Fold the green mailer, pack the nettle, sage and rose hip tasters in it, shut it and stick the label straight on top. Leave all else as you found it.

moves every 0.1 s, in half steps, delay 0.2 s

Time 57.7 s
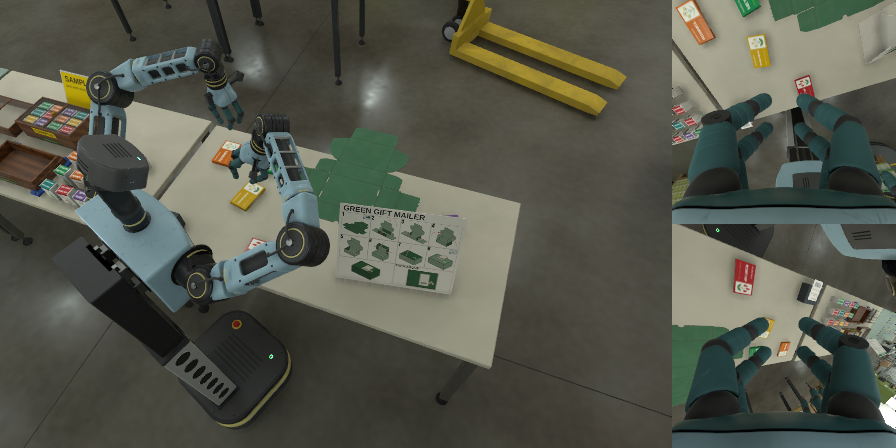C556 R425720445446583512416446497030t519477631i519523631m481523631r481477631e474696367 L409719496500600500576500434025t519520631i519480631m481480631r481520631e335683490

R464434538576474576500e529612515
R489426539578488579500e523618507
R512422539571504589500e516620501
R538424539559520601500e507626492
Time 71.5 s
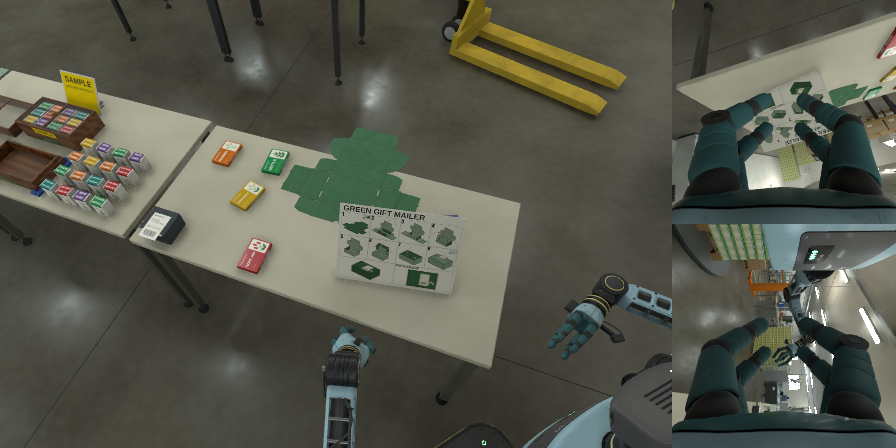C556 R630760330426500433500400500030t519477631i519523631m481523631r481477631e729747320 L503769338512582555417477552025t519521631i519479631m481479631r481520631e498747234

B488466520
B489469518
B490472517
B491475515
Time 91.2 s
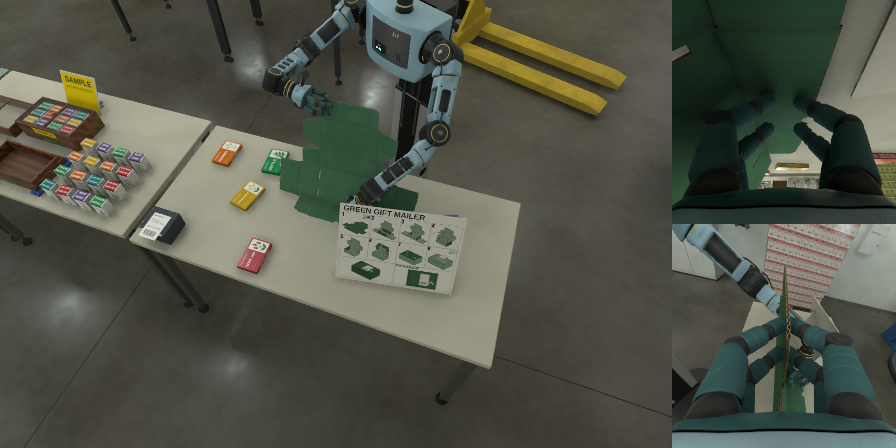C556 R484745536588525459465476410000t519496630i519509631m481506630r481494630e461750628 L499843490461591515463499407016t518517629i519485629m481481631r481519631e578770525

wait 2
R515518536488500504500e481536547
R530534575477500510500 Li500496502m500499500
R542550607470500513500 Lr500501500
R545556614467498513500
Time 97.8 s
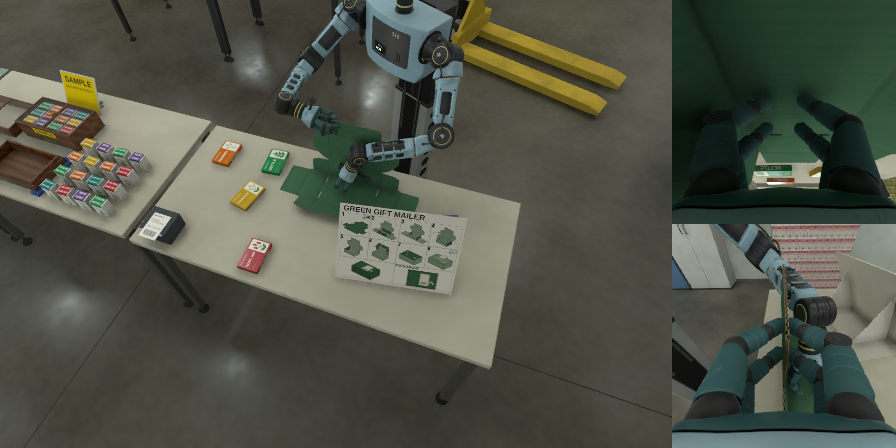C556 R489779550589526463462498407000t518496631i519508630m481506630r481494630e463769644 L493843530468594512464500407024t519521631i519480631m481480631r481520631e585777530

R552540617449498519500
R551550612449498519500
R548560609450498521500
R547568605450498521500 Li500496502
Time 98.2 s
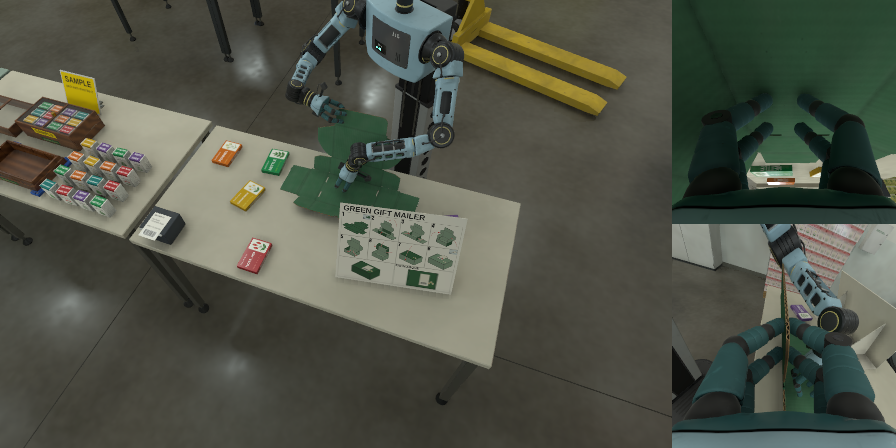C556 R497784570586524455464466413000t518496630i519508631m481506630r481494630e465778669 L493843531468594512464499407024t519521631i519480631m481480631r481520631e585777530

R547576600450498521500
R542578591452498519500t500518490i500473484m500474484r500525484e553492598
R530556562465498514500t500506497i500490496m500491496r500509496
R517530532t500499500i500501500m500501500r500499500
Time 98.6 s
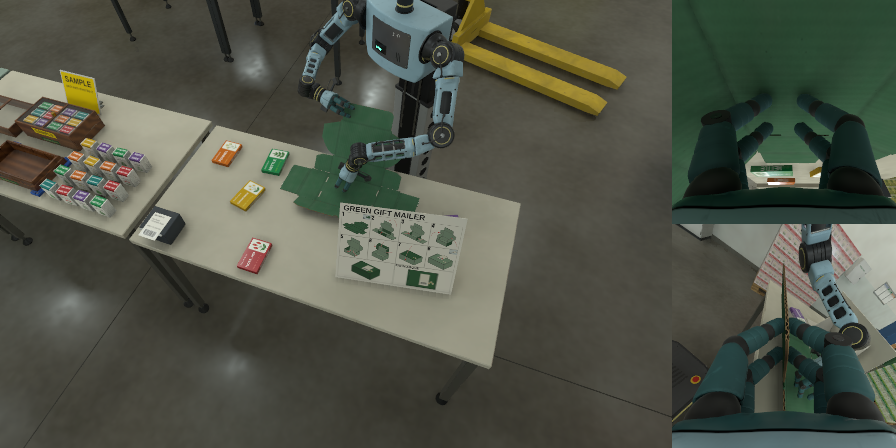C556 R504795589583520448470437428000t518496630i519508631m481506630r481494630e475780692 L493843531468594512464500407024t518521631i519480631m481480631r481520631e585777530

Rt500497500i500503500m500503500r500497500
Rt500496500i500505500m500504500r500495500
Rt500487500i500512500m500512500r500488500
Ri500509500m500510500r500490500 Lt501500501i500497503
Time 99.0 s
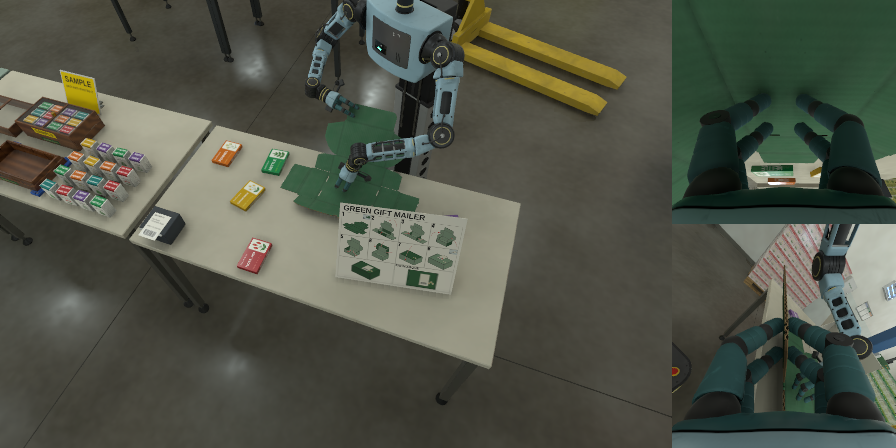C556 R508802597582517445474425438001t518493631i519510631m481509631r481491631e480779700 L493843531469594512463500407024t518520631i519479631m481480631r481520631e585777530

Rt500492500i500505500m500507500r500494500
Rm500502500
hold
R493500500 Lt501500500
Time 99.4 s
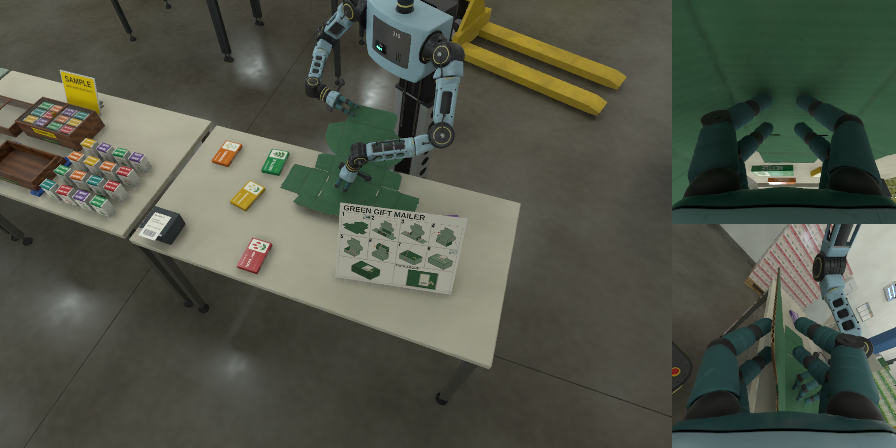C556 R509802597582517446475425438022t518481631i519520631m481519631r481481631e480779700 L493843531468594512463500407024t518520631i519480631m481480631r481520631e585777530

R468504517498500501500
R438508535
R417514546496500501500
R408518548
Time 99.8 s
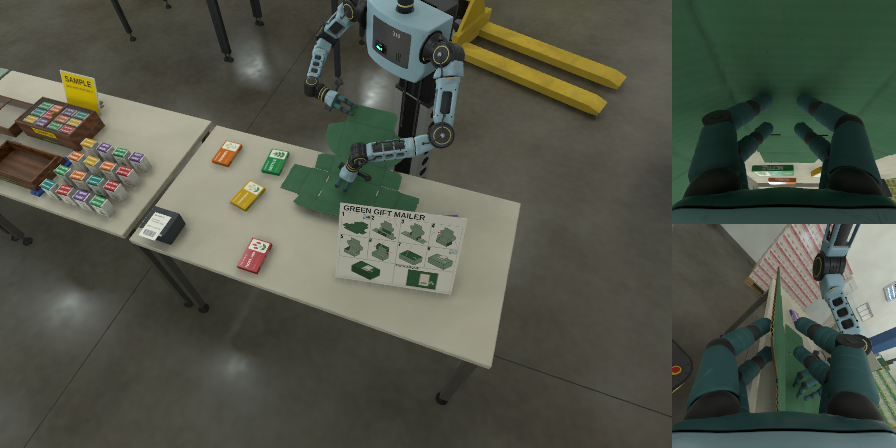C556 R506802599582517446475425439023t518481631i519520631m481519631r481481631e479778700 L493843531468594513463500407024t518521631i519480631m481480631r481520631e585777530

R404524543496500501500
R404530536 Li500495502
R403536529
R410538521
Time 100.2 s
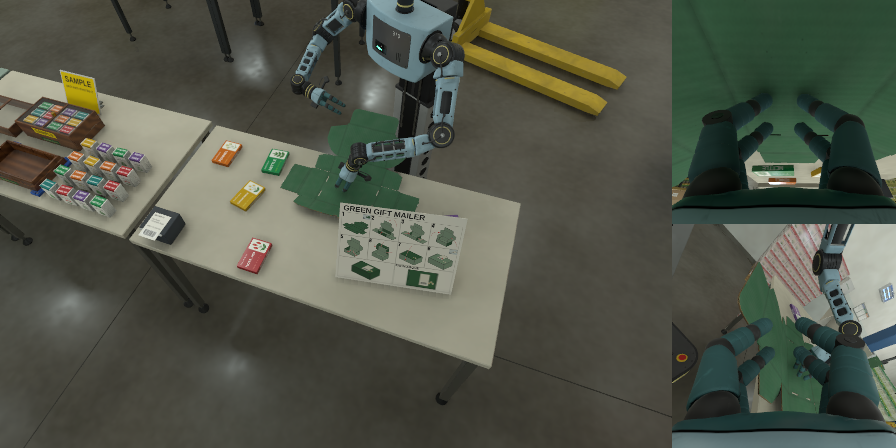C556 R487806609582516445475423441023t518481631i519520631m481519631r481481631e477775703 L493843531469594513463500407024t518521631i519480631m481480631r481520631e585777530

R439528512
R470516503
Li500495503
R498502497 Lt502500501
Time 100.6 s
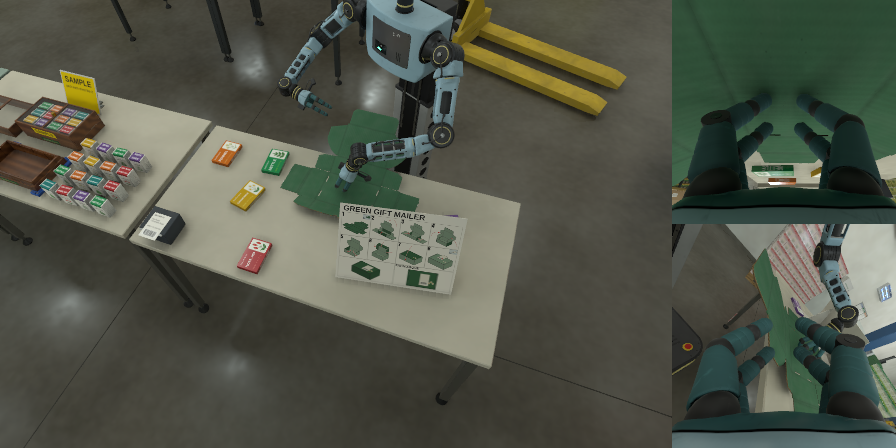C556 R476811612582516445475423441023t518481631i519520631m481519631r481481631e475776699 L493843531469594512463500407024t518520631i519480631m481480631r481520631e585777530

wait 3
R499502496
R497502492
hold
hold
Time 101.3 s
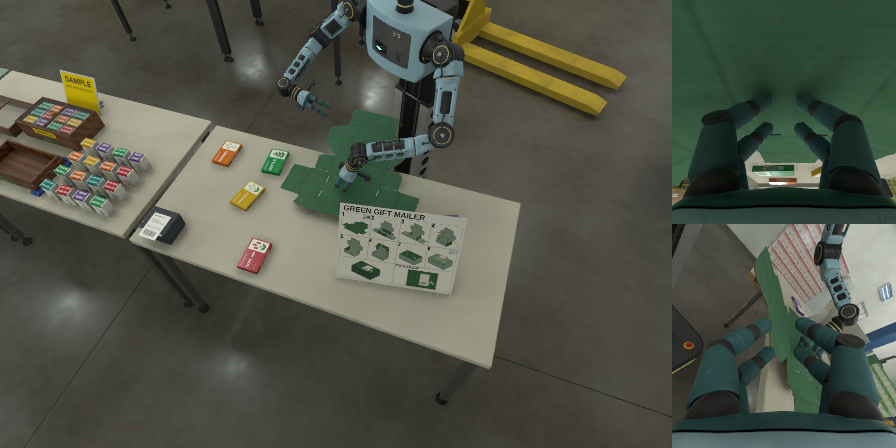C556 R475812612582516445476423441023t518481631i519520631m481519631r481481631e474776698 L493843531469594512463500407024t519520631i519480631m481480631r481520631e585777530

hold
R504524495485504517500t500501500i500499500m500499500r500501500
R504546492467510533500t500503499i500494498m500495499r500504499 L505520496500498500500t501505500i500490502m500496500r500504500
R506560491454514542500t500502500i500498500m500498500r500502500e534516514 L519496485499500496500
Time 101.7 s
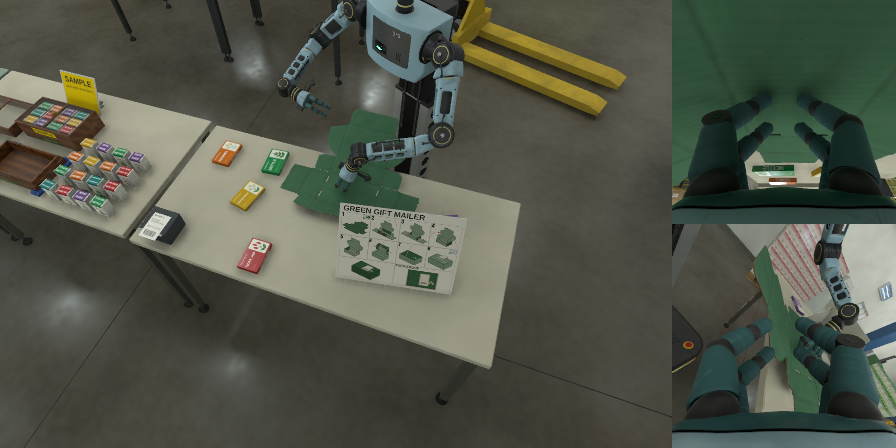C556 R475812611582516445476423441023t518481631i519520631m481519631r481481631e474776697 L493843531469594512463500407024t519520631i519480631m481480631r481520631e585777530

R506564491451514545500t500505499i500492498m500493498r500507498 L536468475497500492500t501508500i500487502m500495500r500505500
R508564491451514548500t500501501i500500501m500500501r500501501 L549446465496500491500t501520500i500474500m500485500r500516500
R512562493451516548500t500504499i500493498m500493498r500507498 L554438466496500491500t499526500i500473498m500474500r500526500
R512564496451516548500t500499501i500501501m500502501r500498501 L558450471497502490500t499532500i500470498m500465500r500535500
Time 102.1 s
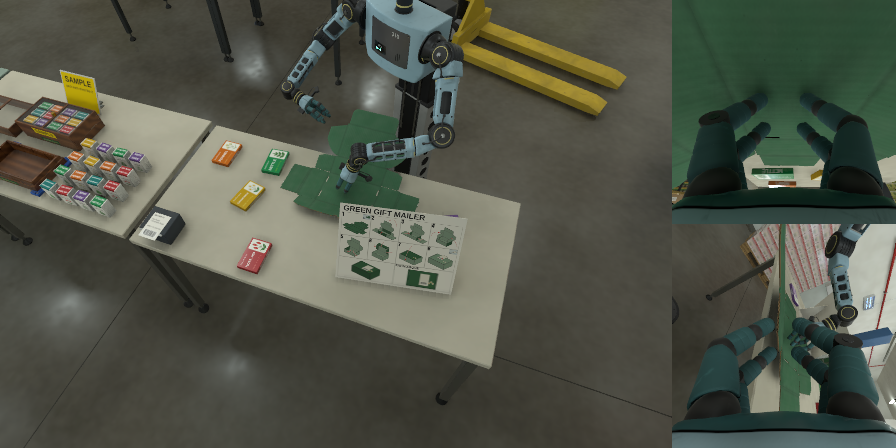C556 R475821610574519436491408462016t518484631i519516630m481515630r481484630e479779699 L495842529471595512463500407036t520525631i519473633m481476631r481524631e587776529

R509564496451516548500t500504498i500494498m500494498r500505498 L559466472496502488500t499520500i500478499m500472500r500528500
R510566493451516548500t500499500i500502501m500502501r500497501 L561482471497502490500t499514499i500487499m500482499
R516566488454516548500t500504499i500495499m500495499r500505499 L561492468497500490500t500506499
R534566479454516545500t500501501i500501501m500501501r500500501 L564498469497500490500
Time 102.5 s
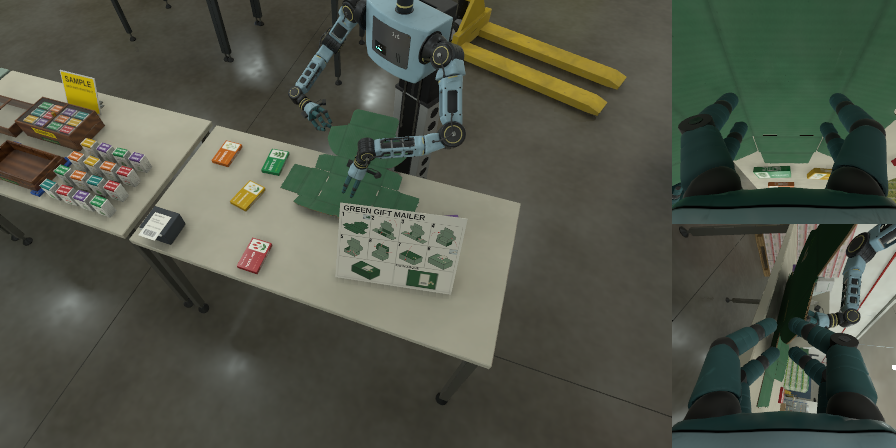C556 R476832608562517424516402491011t518486631i519512630m481513630r481487630e488785698 L505833523477597509462500407101t519558632i519441632m481444632r481556632e593771524

R554562466459514542500t500504499i500493498m500493498r500507498 L564500471496500491500
R581548451470510530500t500502501i500500501m500500501r500500501e552526463 L565500473496500491500
R602532439t500504499i500493498m500493498r500506498 L565502473498500491500
R615518432495502506500t500502501i500499502m500499502r500500502 L564500471498500491500
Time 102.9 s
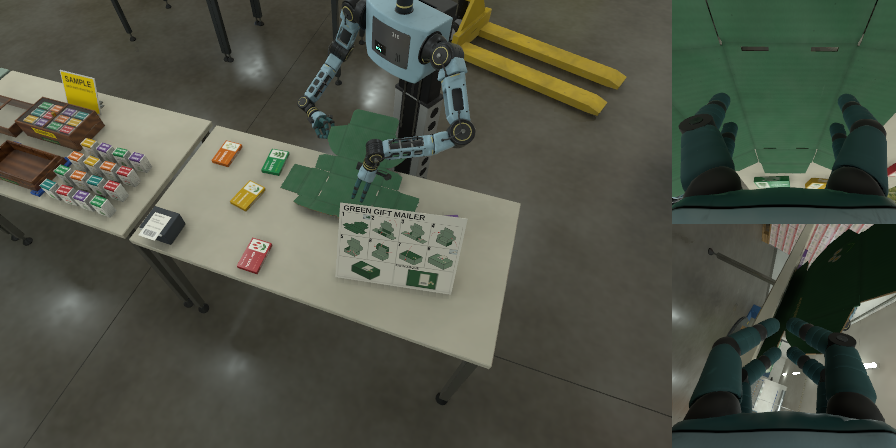C556 R481844604551509414543411516005t518488630i519510630m481510630r481490630e498791691 L516832518482598507462500407112t519564631i519436631m481436631r481564631e601767523

R611510435t500503501i500498502m500498502r500501502 L561502474498500491500
R579506455t500503501i500498502m500498502r500501502e519504495 L542500483497500492500
R539502478501500502500t500504500m500497500r500504500e482496509
Rt500508497i500488495m500488495r500511495e457490516 L506500501499500498500
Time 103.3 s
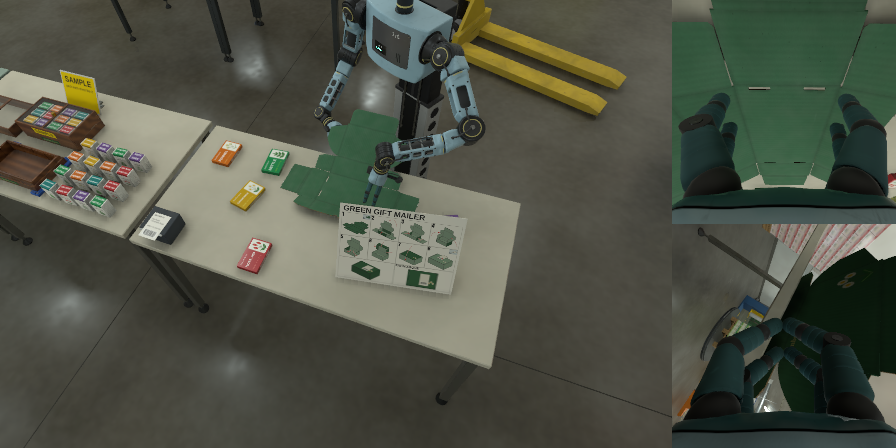C556 R499848593548506413549416521000t518491631i519507631m481507631r481492631e508794686 L527832513487599505462500407112t519564631i519436631m481436631r481564631e608763521

R519500488t500509496i500486493m500486493r500513494 L510500497499500498500
R554500461t500504498i500493497m500494497r500506498 L531500488499500496500
R586496432 L551500478497500492500
R599492412t500503498i500494497r500505497e535516453 L562500473497500492500
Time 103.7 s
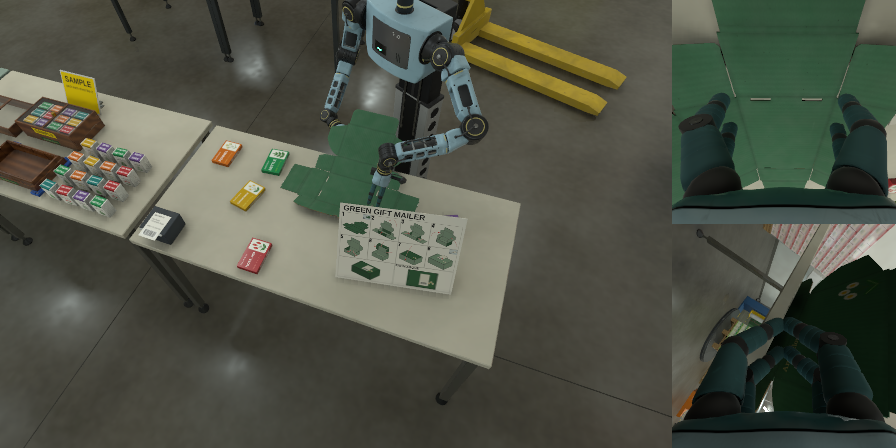C556 R505848589548507413550416520000t518494631i519505632m481505631r481494631e504793688 L530832511489599504462500407112t519564631i519436631m481436631r481564631e610761521

R598488405r500505497e531514446 L565502473497500492500
R595486404i500495497 L563502474496500491500
R577488423t500503499m500495498r500505498 L561510474496500491500
R546492455 L559522475497500490500
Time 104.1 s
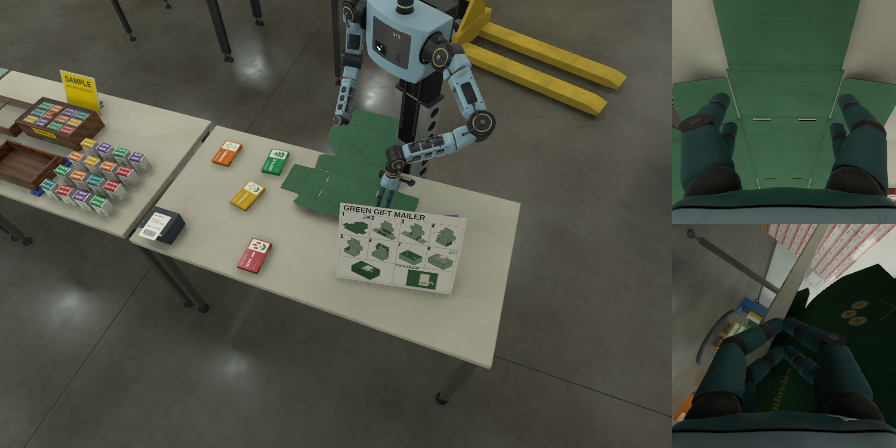C556 R520848575548507413550416521000t518493631i519505631m481505631r481493631e510796680 L540832507493600503462500407112t519564631i519436631m481436631r481564631e615757521

Rm500495498 L550540479497500492500
Rm500494497r500502499 L535560486498500494500
L517568492
Rm500494497r500501499 L508560497
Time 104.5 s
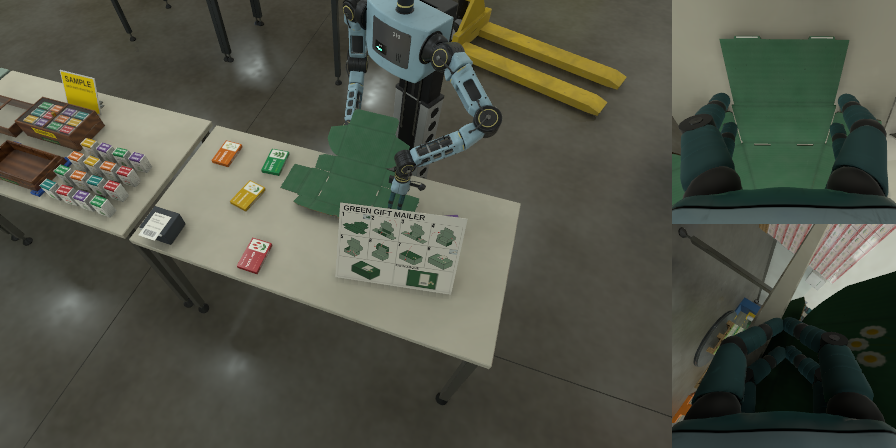C556 R530846565548507412550416520000t518493631i519506631m481507632r481495630e514797674 L550836502499600501462500407112t519564631i519436631m481436631r481564631e619753521

R493492485504502502500t500502499m500494497 L503540500
R486478465512506506500m500494497 L501520502
R480470447523510510500i500496497m500495497
R474472439532512508500i500496498
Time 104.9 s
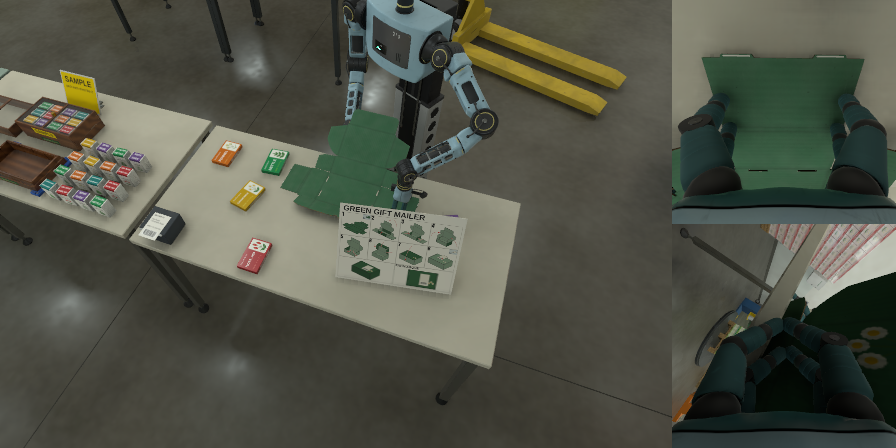C556 R531846565547508412551416519000t518493631i519506631m481508631r481496630e515797674 L552845501500600500462500407112t519564631i519435631m481435631r481564631e618757522

R475478438538510506500r500500499e382490474 Lt500499501r500499500
R478478454537510502500t500500499i500494497m500494497r500503498e366480467 Lt499498501
R479478463532506496500t500500499i500491496m500493497r500504497e405482465 Lr500499500
R481476469531504491500r500505497e469494473 Li500501501
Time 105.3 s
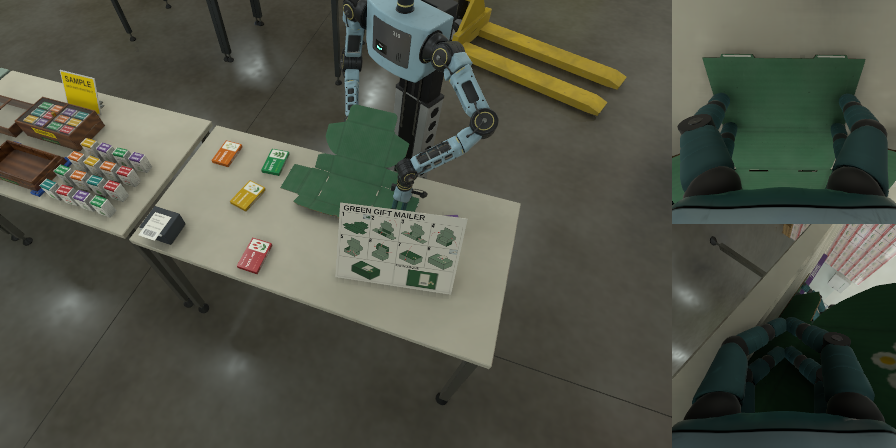C556 R528841557541526413555417500000t519496630i519508631m481507630r481494630e504796674 L553845501500600500462500407112t519565631i519436631m481436631r481565631e618758522

R491478474534502489500r500505498 Li500501501
R490474477541502488500t500501500i500497499m500497499r500502500 Lm500501501
R487464473553502484500 Lm500502501
R481458459561504484500r500502499
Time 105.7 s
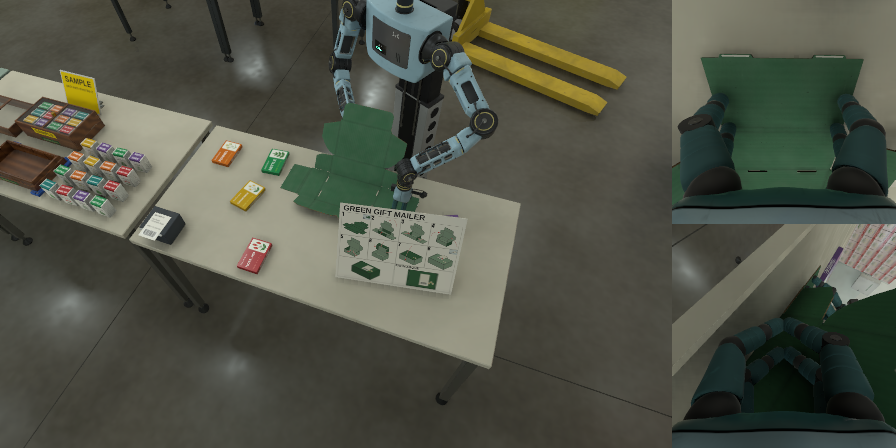C556 R525838551539542418552416482000t519493630i519506630m481506630r481494629e494794669 L552845501500600499462499407112t518564631i519434631m481435630r481564631e618757522

R476458443560508487500t500501499 Lt500499501i500503501m500502501
R476470433552514495500
R479488423540520502500 Lm500503501r500500501
R480506422527526509500m500499499
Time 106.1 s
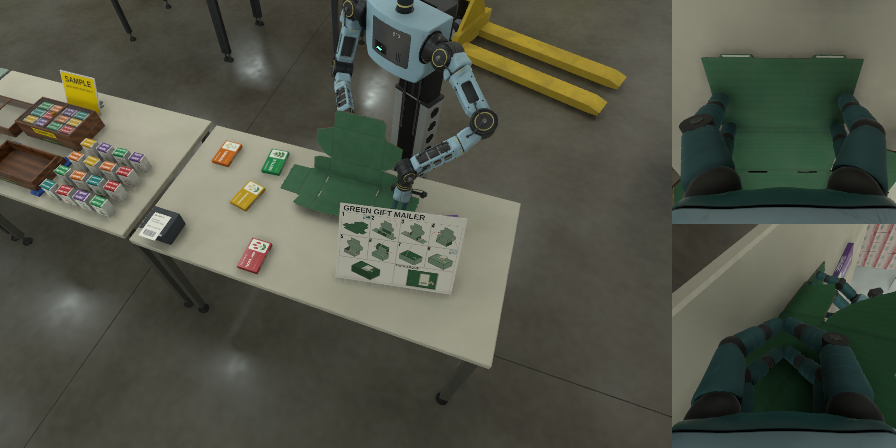C556 R523832545543562434543422454000t519493630i519506631m481505630r481492630e495794657 L552845501500600500463500407112t518564631i519435631m481435631r481564631e618757522

R483522422521530511500 Lr500499501
R489526436514528509500e513472432 Lt500498500i500503501
R492524456506520505500e502478456
R495522476501514502500e496486478
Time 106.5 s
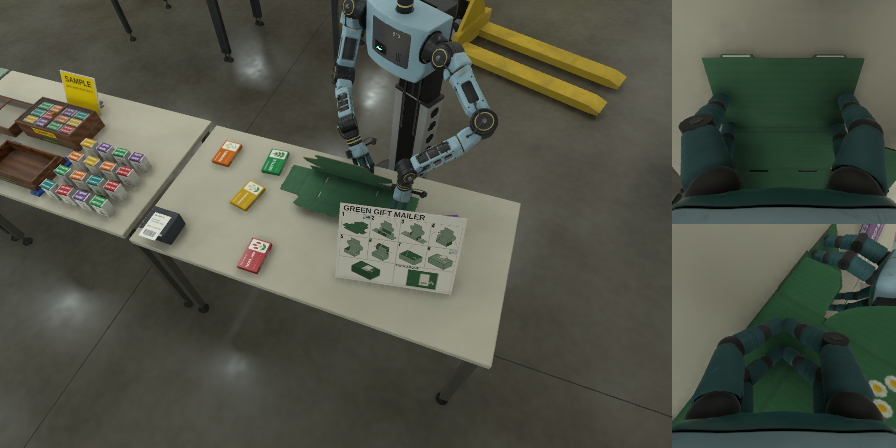C556 R519832533532576443537435434000t519492630i519506631m481504629r481491630e498789640 L552845501500600500463500407112t519565631i519435631m481436631r481565631e618757522

R496524485498510501500i500496498e496492488
R497528487e496494491 Lt499498501r500497501
R497532490500506500500t500502499e496494491
R497532490r500500501e497494490 Lr500496501
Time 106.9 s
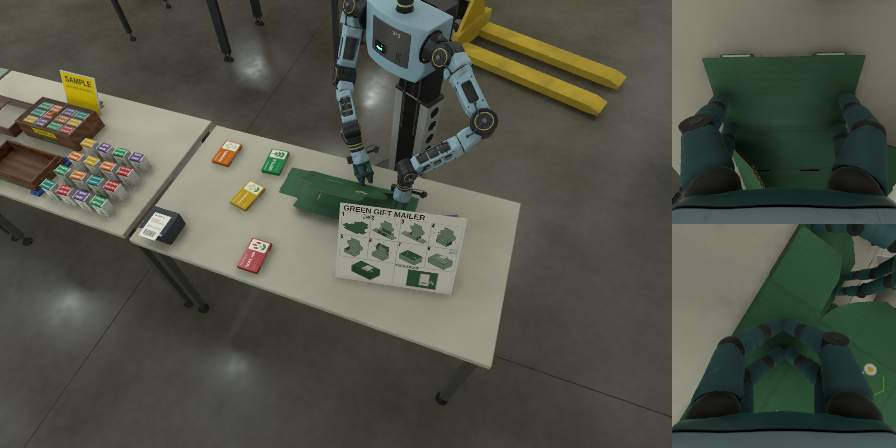C556 R518835527524578442530437428000t519492630i519506631m481507630r481494628e498786634 L552845501500600500464500407112t519565631i519436631m481437631r481566631e617758522

R497530492t500502500r500499501 Lm500499500
Lt499498501i500501501r500496501
Rm500496500 Lm500498500r500496501
Rt500502499 Lt498497501
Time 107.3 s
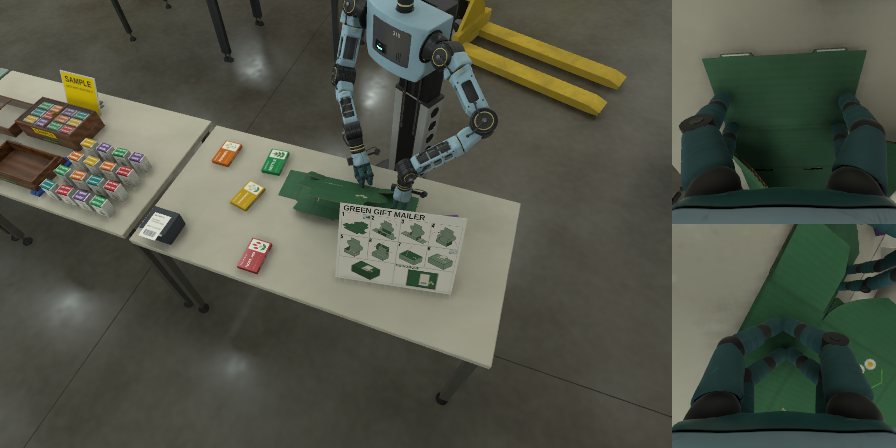C556 R517837526522577440529436429000t519492630i519505630m481509630r481496627e497786634 L552845501500600500464500407111t519565631i519437631m481438632r481565631e617758522

Lr500496501
R499520496 Li500501500m500498499
Rr500497501 Lm500497499
hold
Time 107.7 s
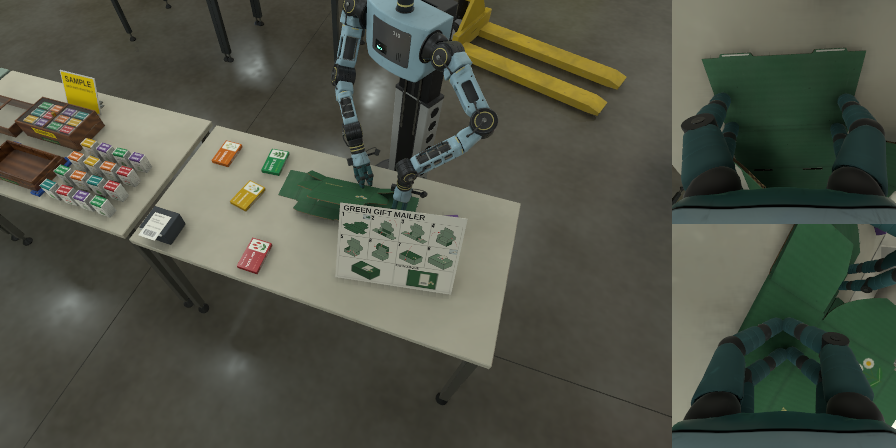C556 R517837526522577440529436429000t519492630i519505630m481509630r481496627e497786634 L552845501500600500464500407111t519564631i519436632m481437632r481564631e617758522

hold
Rr500497502 Lr500496501
Rm500497500 Lm500497499r500496502
hold
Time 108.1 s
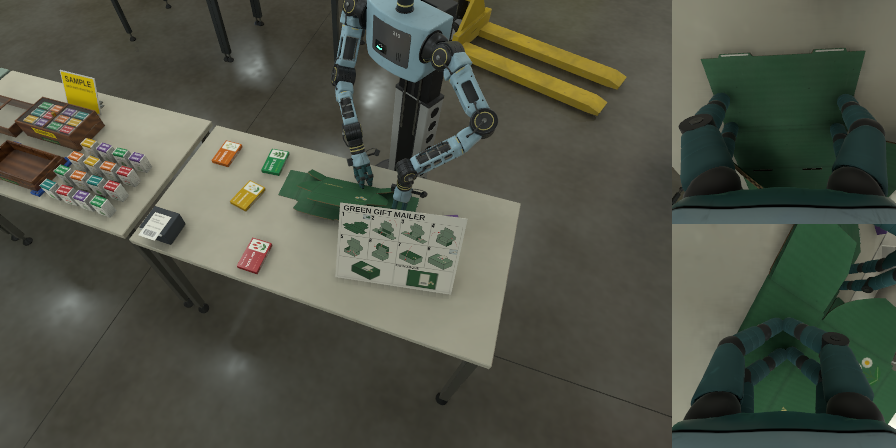C556 R517837526522577440529436429000t519492630i519505630m481509630r481496627e497786633 L552845501500600500464500407111t518564631i519436631m481437631r481564631e617758522

Lt499499500
Lm500497499
hold
hold
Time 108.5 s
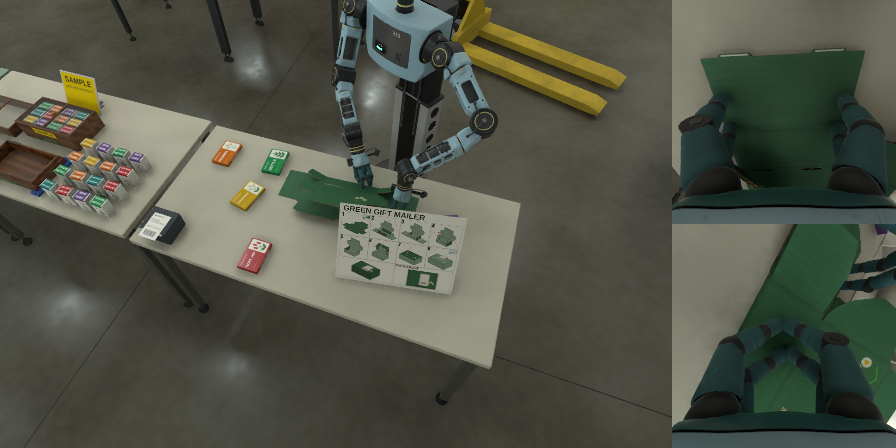C556 R517837526522577440529436429000t519492630i519505630m481509630r481496627e497786633 L552845501500600500464500407112t518564631i519436631m481437631r481564631e617758522

hold
Ri500497499r500496502 Lm500496499
Li500502501
Lt500499500
